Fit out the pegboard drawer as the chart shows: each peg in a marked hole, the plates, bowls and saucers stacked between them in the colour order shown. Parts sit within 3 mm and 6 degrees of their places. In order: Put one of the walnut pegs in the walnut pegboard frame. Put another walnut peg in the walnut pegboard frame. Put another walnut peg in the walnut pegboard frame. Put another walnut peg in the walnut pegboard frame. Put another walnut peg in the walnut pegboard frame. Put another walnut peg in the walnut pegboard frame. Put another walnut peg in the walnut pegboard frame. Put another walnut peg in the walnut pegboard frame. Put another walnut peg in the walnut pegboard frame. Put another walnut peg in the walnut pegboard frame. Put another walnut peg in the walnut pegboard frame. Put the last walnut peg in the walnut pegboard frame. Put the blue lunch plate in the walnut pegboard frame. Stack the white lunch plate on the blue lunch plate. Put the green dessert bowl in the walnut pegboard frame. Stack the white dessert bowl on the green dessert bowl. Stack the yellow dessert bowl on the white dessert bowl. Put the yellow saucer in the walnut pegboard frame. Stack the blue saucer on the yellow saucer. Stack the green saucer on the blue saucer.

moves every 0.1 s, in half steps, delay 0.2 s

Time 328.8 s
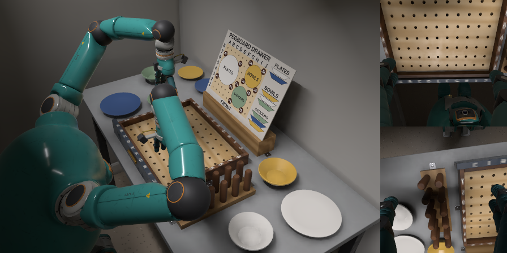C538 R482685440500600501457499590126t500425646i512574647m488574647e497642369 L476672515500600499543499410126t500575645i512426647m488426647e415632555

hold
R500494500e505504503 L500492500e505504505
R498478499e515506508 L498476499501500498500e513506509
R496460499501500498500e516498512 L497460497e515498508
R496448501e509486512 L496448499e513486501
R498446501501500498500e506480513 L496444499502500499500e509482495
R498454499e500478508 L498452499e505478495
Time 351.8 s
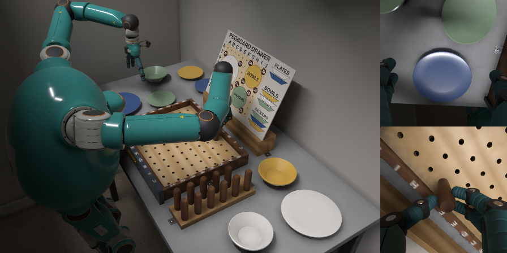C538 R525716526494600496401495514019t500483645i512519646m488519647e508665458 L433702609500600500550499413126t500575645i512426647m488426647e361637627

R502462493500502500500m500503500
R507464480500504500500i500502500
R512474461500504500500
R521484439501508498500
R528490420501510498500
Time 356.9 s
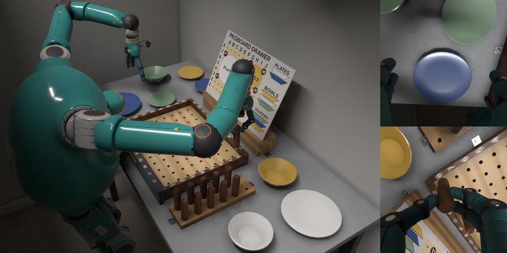C538 R539697494500600499400500498015t500484645i512515646m488516646e507655429 L433702609500600500550500413126t500575645i512426647m488426647e361637627

R495548514500490500500t500522489i500484493m500480491
R499538504500494500500
R500526500
R500516500
R498508501
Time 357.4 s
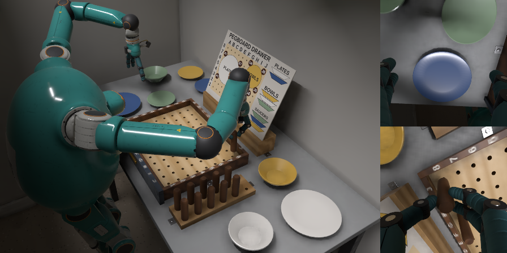C538 R539708499500600500401500488014t500484644i512515645m488516646e508661433 L433702609500600500550499413126t500575645i512426647m488426647e361637627

hold
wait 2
R502500499
hold
R502502499501500502500
R502502499499500504500
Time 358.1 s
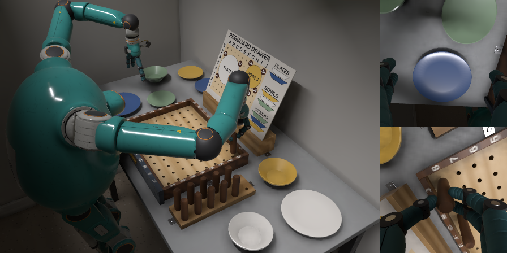C538 R539710499500600500401500488014t500484644i512514645m488516646e508662433 L433702609500600500550499413126t500575645i512426647m488426647e361637627

R502502499499500504500
R502500499501500504500
R501502498
R501502498499500502500
R502504499499500502500
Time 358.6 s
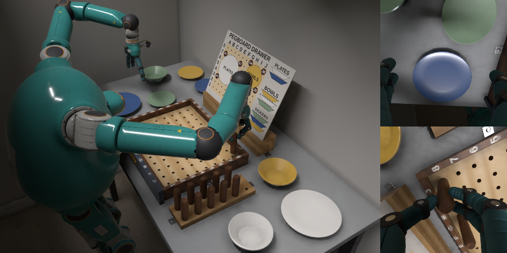C538 R539710499497600500401497488014t500484644i512514645m488516646e508662434 L433702609500600500550499413126t500575645i512426647m488426647e361637627

R501506502
R500510500
R500510500m500479490
R500512500
R500512500
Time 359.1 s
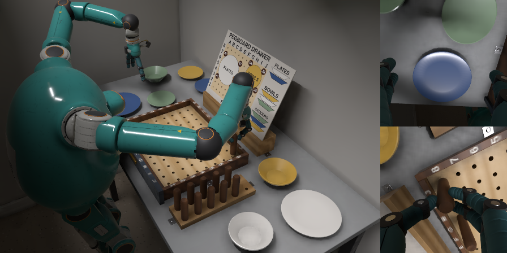C538 R539712499496600500401496488014t500484644i512514645m488516646e508663434 L433702609500600500550499413126t500575645i512426647m488426647e361637627

R500510500
R500510500
R500510500
R500510500
R500508500
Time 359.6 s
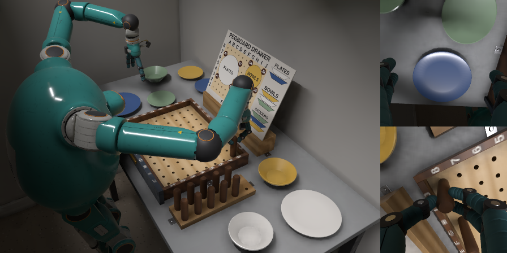C538 R539715499496600499401496488014t500484644i512514645m488516646e508664434 L433702609500600500550499413126t500575645i512426647m488426647e361637627

R500508500
R500506500
hold
R500500500t500523489i500483493m500478490
hold
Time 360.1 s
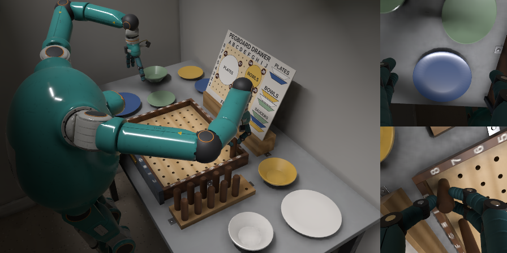C538 R539717499496600500401496488014t500484644i512514645m488516646e508665434 L433702609500600500550499413126t500575645i512426647m488426647e361637627

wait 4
Rt500522490i500484494m500479491
Rt500511496i500492497m500490496
R500498500t500499500i500500501m500500501
Rt500499500i500502500m500502500
R500498500t500498500i500503500m500503500
R500490500t500497499i500504499m500503499
R500480500t500495500i500506500m500505500
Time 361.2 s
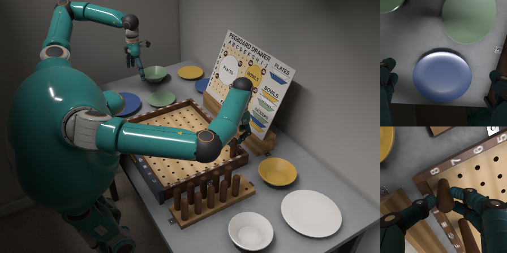C538 R539716499496600499401496488018t500482645i512516646m488518646e508665434 L433702609500600500550499413126t500575645i512426647m488426647e361637627

R499466498t500495500i500506500
R498458494500504500500t500496501i500504501
R494462479500512500500
R492474461499518498500
R485486436499526498500i500501500
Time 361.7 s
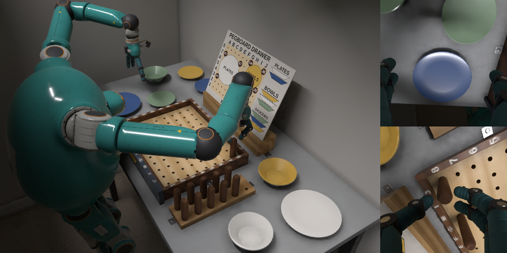C538 R539710498496600500401496489029t500476645i512523646m488523646e508662434 L433702609500600500550499413126t500575645i512426647m488426647e361637627

R482492416501532498500
R479498406501534498500
R477504407499534498500
R480510416498532499500
R483514430498528501500
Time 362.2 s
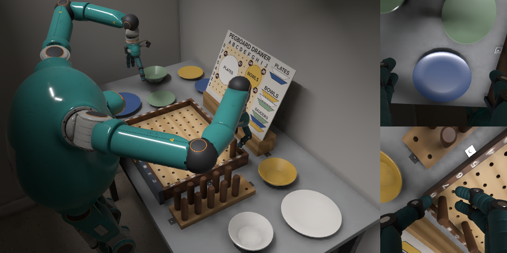C538 R535705480498600501401498514031t500475645i512524646m488523646e503658415 L433702609500600500550499413126t500575645i512426647m488426647e361637627

R488520447500524500500
R491528465500518500500
R495536481500510500500
R498540494
R500532500
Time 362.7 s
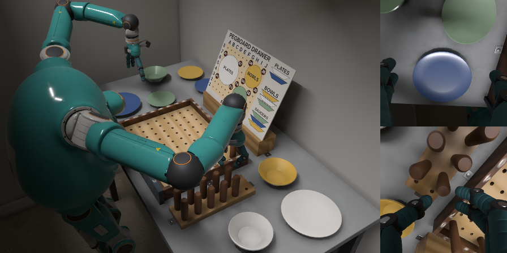C538 R531710464500600500407500537031t500475645i512524646m488523646e494654400 L433702609500600500550499413126t500575645i512426647m488426647e361637627

R501520502
hold
hold
hold
R499500498t500508500i500492500m500493500
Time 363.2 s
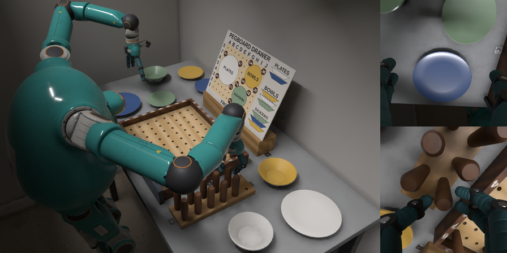C538 R530717463500600500408500539031t500475645i512524646m488523646e494656399 L433702609500600500550499413126t500575645i512426647m488426647e361637627

R499498498t500503499i500498500m500498500
Rt500513495i500490497m500491497
Rt500505500i500495500m500496500
Rt500502501m500497501
Rt500504499i500496499m500496499
Rt500517492i500487495m500487495
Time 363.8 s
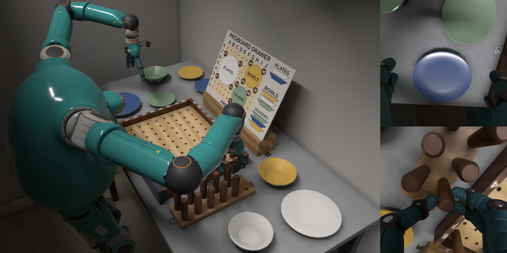C538 R530717463500600500408500539018t500483644i512518646m488518645e493656399 L433702609500600500550499413126t500575645i512426647m488426647e361637627

R500500500t500527485i500480491m500480491
R500490500t500525486i500481491
R500478500t500527486i500478491m500478491
R499458502500498500500i500478490
R497440505500494500500
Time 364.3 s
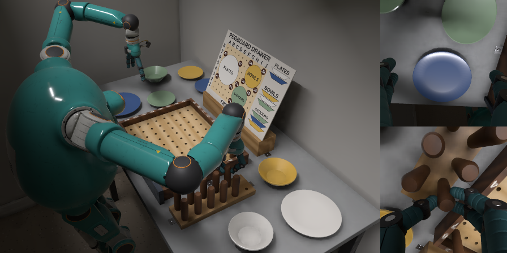C538 R530716463500600500408500539014t500485644i512516646m488517645e493656399 L433702609500600500550499413126t500575645i512426647m488426647e361637627

R494434516499488498500i500477490m500478490
R489438530500484500500
R480450551498480501500
R473462567498476501500
R463480586500472500500
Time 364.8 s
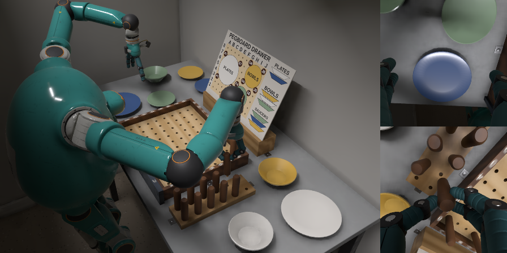C538 R529701466500600501405500531014t500485644i512516646m488516646e495652401 L433702609500600500550499413126t500575645i512426647m488426647e361637627

R458492598500470500500
R457500603500470500500
R456504605500470500500e530500589
R456508605500470500500e524488589
R456506605502470499500e519494594
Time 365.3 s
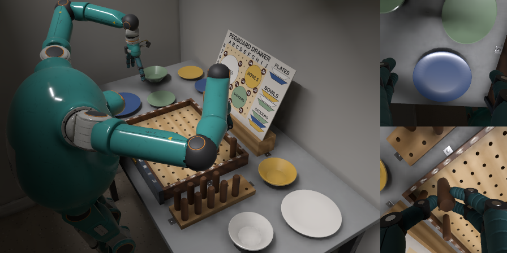C538 R519696489500600500400500506014t500485644i512516646m488516646e504655420 L433702609500600500550500413126t500575645i512426647m488426647e361637627

R457508603502470499500
R457506603502470499500
R455508603500470500500
R455508603500470500500
R456508605502470499500
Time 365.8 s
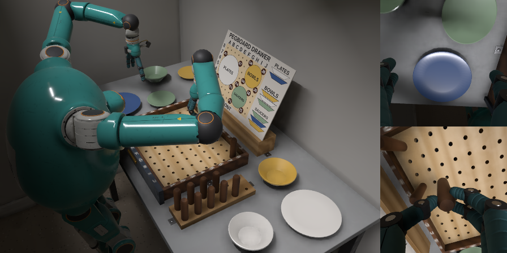C538 R508698518500600500402500478014t500485644i512516646m488516646e509655446 L433702609500600500550500413126t500575645i512426647m488426647e361637627

R458506605502472499500
R455506603500472500500
R457508601500470500500
R458510598502470499500
R461512593502474499500
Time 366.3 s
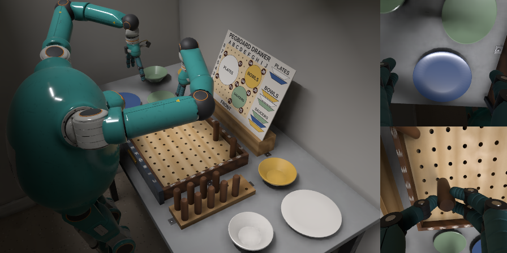C538 R496700546500600499412499453014t500485644i512516646m488516646e504656474 L433702609500600500550500413126t500575645i512426647m488426647e361637627

R465516580502478499500
R472520565502480499500
R483526544502484499500
R488528526502490499500
R495524512502494499500
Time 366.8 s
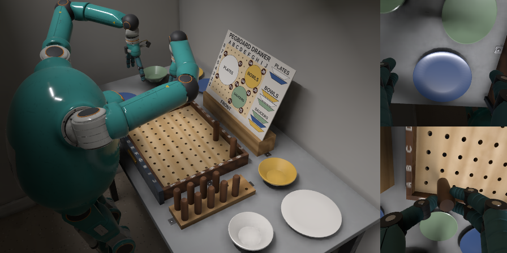C538 R486704569500600500425499433014t500485644i512516646m488516646e492656496 L433702609500600500550500413126t500575645i512426647m488426647e361637627

R499518502
R500510500500500500500
hold
hold
hold
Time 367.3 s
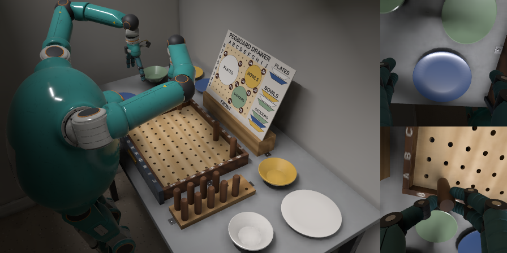C538 R485710573500600500429500429014t500485644i512516646m488516646e489658499 L433702609500600500550499413126t500575645i512426647m488426647e361637627

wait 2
R502502501498500501500t500525487i500478490
R503502503497500503500
R501502504497500503500
R503502503497500503500
R502502501497500503500
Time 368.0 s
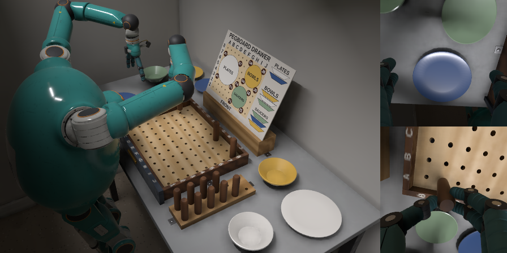C538 R485710573499600499429498430014t500485644i512516646m488516646e489658500 L433702609500600500550499413126t500575645i512426647m488426647e361637627

R502502501496500501500
R503500503496500501500
hold
R501502502498500501500
R500508500
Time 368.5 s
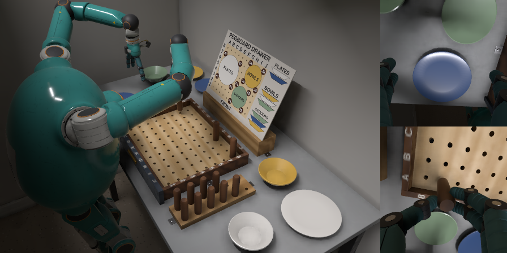C538 R486711574497600496429495430014t500485644i512516646m488516646e486658503 L433702609500600500550499413126t500575645i512426647m488426647e361637627

R500510500
R500512500
R500510500
R500510500
R500510500
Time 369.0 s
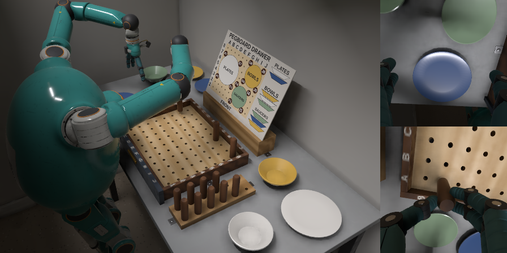C538 R486713574496600495429494430014t500485644i512516646m488516646e486659503 L433702609500600500550499413126t500575645i512426647m488426647e361637627

R500512500
R500510500
R500510500
R500508500
R500508500
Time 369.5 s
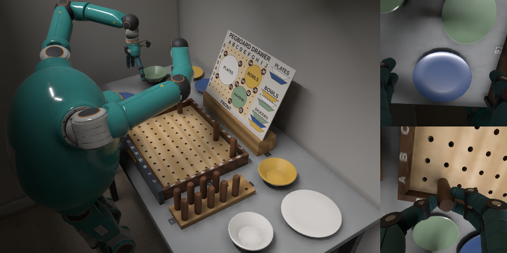C538 R486716574496600495429494430014t500485644i512516646m488516646e486661503 L433702609500600500550499413126t500575645i512426647m488426647e361637627

R500500500
hold
hold
hold
hold
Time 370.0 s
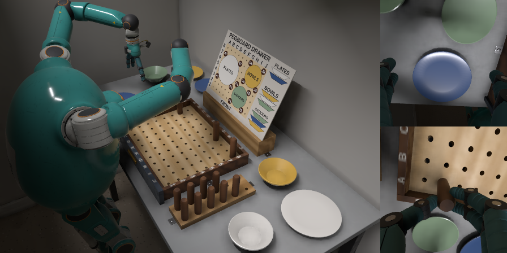C538 R486716574496600495429494430014t500485644i512516646m488516645e486661503 L433702609500600500550499413126t500575645i512426647m488426647e361637627

hold
Rt500516493i500486495m500486495
R500498500t500503499i500497499m500497499
Rt500499500i500501500m500501500
R500498500t500498500i500502500m500502500
R500490500t500497500i500503500m500503500
R500480500t500497500i500503500m500503500
R500470500i500503500m500503500
